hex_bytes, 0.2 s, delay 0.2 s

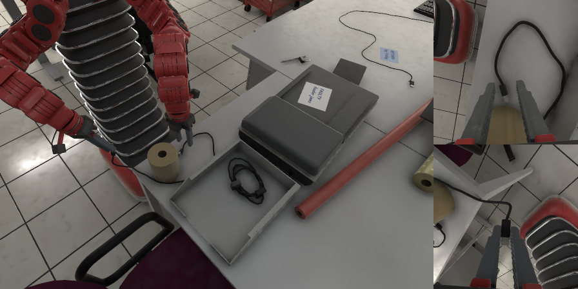R -335 674 487, 39 91 11, -90 35 27, 14. L -92 675 524, 3 100 6, 89 0 -45, 32. Camera 730, 2 80 60, 100 -2 0

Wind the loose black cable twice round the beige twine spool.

8007FF800800800800FFA7C07EA89080E7EB7A698D
